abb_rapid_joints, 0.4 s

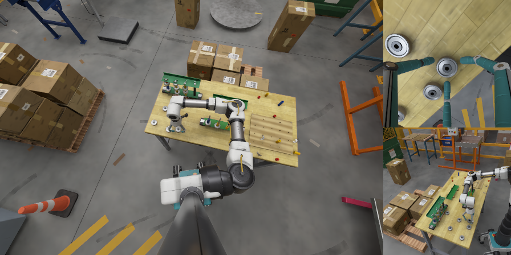R joints 76 20 -90 97 -104 87 87, 436 45 24, 0 0 -100, -98 18 0, 61, tips 0 -37 200, 32 19 199, -32 19 199. Torso joints 408. Base. Camera 44 -12 1047, 36 -5 -93, -13 -99 0
MoveAbsJ [76.3,20.3,-89.7,96.6,-104.3,86.9,86.8], vmax, fine, tool0;
g_MoveTo 61.4;
Set_thumb [0.0,-37.0,199.6];
Set_index [32.1,18.9,199.4];
Set_middle [-32.2,18.6,199.3];
Set_torso [407.8];
Set_base [0.0,0.0,0.0];

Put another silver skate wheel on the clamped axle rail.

MoveAbsJ [76.0,20.3,-89.9,96.4,-104.7,86.5,86.6], vmax, fine, tool0;
g_MoveTo 58.4;
Set_thumb [0.0,-34.0,199.7];
Set_index [30.1,16.9,199.4];
Set_middle [-30.2,17.6,199.3];
